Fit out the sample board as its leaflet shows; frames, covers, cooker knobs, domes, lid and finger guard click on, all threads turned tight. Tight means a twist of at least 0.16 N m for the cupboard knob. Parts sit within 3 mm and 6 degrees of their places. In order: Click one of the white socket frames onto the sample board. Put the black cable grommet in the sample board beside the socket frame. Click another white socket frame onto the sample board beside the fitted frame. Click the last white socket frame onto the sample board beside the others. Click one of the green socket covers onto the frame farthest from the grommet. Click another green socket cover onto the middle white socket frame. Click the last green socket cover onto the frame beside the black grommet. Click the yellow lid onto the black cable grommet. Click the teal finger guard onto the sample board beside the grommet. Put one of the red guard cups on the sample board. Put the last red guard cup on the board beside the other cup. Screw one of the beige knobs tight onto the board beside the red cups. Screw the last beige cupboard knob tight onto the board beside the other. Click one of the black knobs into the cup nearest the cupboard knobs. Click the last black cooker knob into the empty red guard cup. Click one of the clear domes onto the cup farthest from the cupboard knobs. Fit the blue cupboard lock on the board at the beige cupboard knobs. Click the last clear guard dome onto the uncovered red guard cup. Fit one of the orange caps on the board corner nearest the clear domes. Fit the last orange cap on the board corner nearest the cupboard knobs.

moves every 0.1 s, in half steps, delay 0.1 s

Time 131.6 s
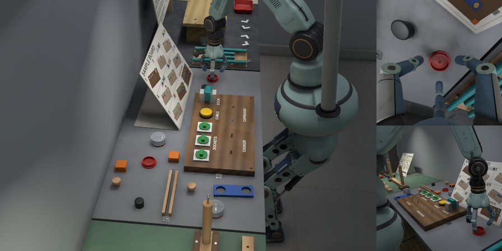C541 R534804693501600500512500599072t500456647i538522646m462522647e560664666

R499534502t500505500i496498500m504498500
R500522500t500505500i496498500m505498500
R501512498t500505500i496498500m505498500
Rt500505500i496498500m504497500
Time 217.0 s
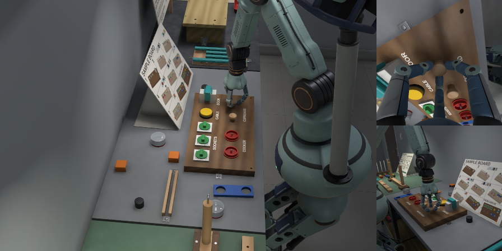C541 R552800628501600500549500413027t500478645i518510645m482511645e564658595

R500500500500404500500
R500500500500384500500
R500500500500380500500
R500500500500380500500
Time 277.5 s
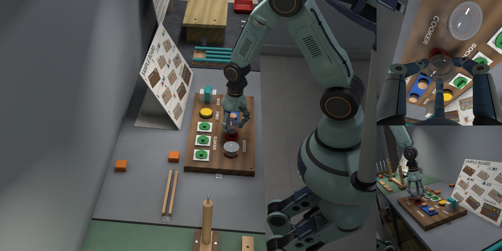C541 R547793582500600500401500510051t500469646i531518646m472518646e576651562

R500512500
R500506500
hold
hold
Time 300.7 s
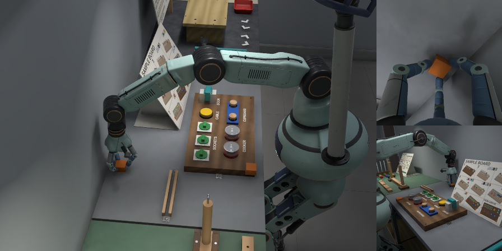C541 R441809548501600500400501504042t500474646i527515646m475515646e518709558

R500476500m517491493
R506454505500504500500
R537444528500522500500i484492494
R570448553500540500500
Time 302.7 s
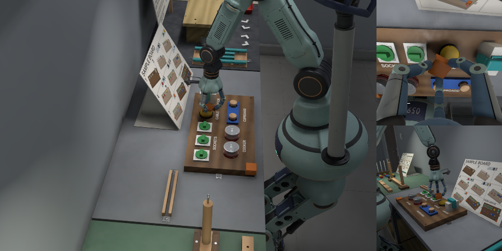C541 R529791612500600500563500577038t500476645i526514646m476514646e560651590

R605494580500574497500
R605494580500570497500t500510497i483493494m516492493
R605496580501564498500
R605502577501558498500
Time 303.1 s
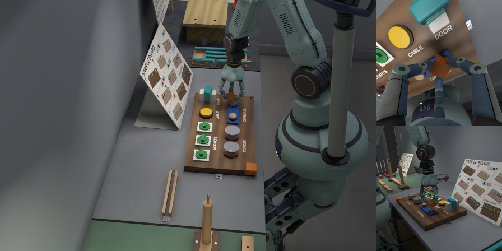C541 R549790627500600499593501537038t500476645i526514646m476514646e570648599

R593518570501550498500
R572534557501540498500
R543542535502524497500
R515540514502508497500
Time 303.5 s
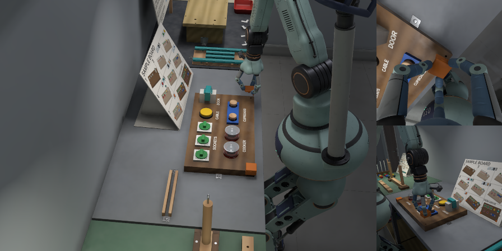C541 R570792642499600499600501496038t500476646i526514646m476514646e577650610

R500528503501500498500
R498514499
R500506500
R500504500
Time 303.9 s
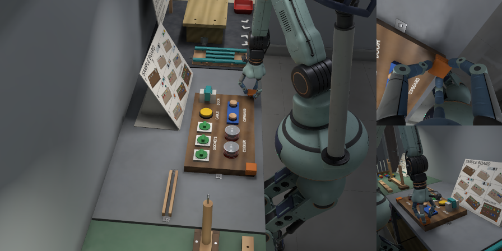C541 R573799645500600500599500488038t500476646i526514646m476514646e575654616

hold
hold
hold
R499502502
R497506500
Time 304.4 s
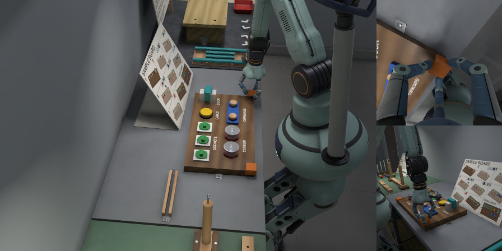C541 R573800645500600500599500489038t500476646i526514646m476514646e575655616

R496508499
R497510500
R500512500
R500512500i482493493m517493493
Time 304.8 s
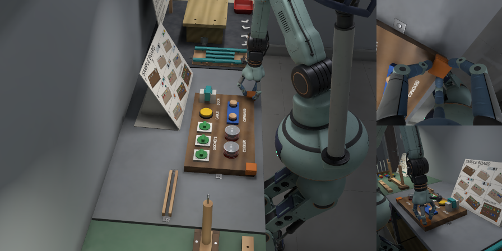C541 R573801645500600500599500489038t500476646i526514646m476514646e574656618

R500512500
R500510500
R500510500
R500512500
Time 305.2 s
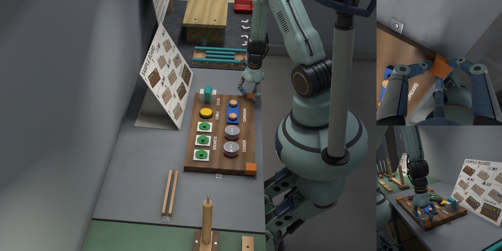C541 R573804645500600500599500489038t500476646i526514646m476514646e573658620

R500512500
R499498502
Rt500510496i484492494m516491494
R500500500
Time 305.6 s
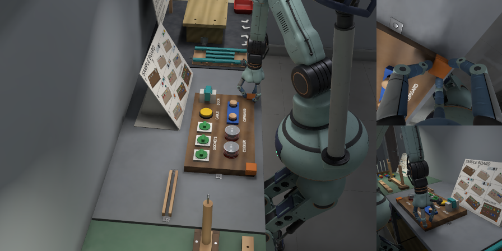C541 R573804645500600499599500489038t500476646i526514646m476514646e573658620

hold
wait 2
R502500501t500505498i492496497m509495497
R502500501500502500500t500499500i499500500m501500500
Rt500498500i502501500m498501500
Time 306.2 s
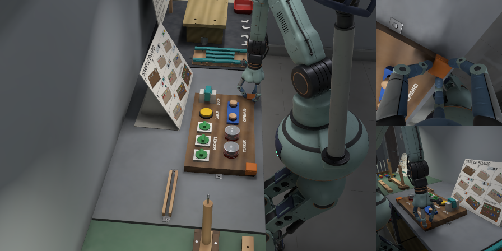C541 R573804645500600500599500489039t500476646i526514646m476513646e573658620

R500498500t500496500i503502500m497502500
R500484500t500491500i506504500m494504500
R500462500500498500500t500491500
R500432500i502502500m497502500
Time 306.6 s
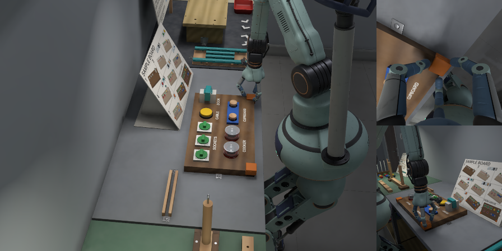C541 R573802645500600500599500488051t500469646i531517646m471516646e574657619

R500410500i499500500
R501408498
R501420498
R500442500
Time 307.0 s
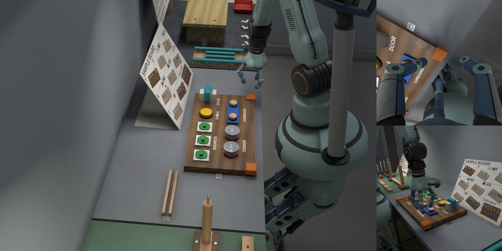C541 R573784645500600500599500489055t500464646i531518646m469517646e580646605

R500464500
R500484500
hold
R499500502
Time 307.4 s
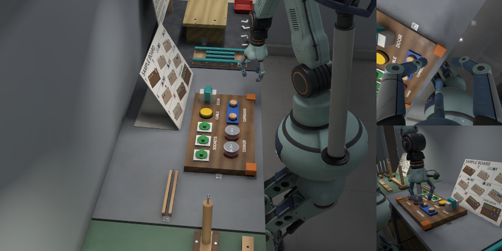C541 R573777645500600500599500489055t500464646i531518646m469517646e584642598

hold
R500500500
hold
hold
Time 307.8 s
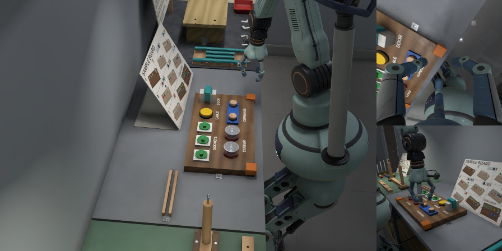C541 R573777645500600500599500489055t500464646i531518646m469517646e584642598

hold
hold
hold
hold
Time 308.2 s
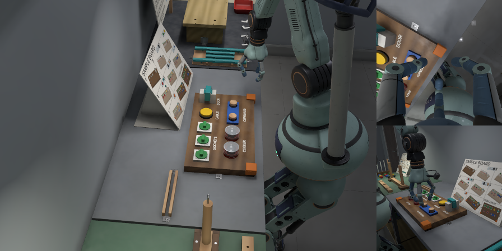C541 R573777645500600500599500489055t500464646i531518646m469517646e584642598

done
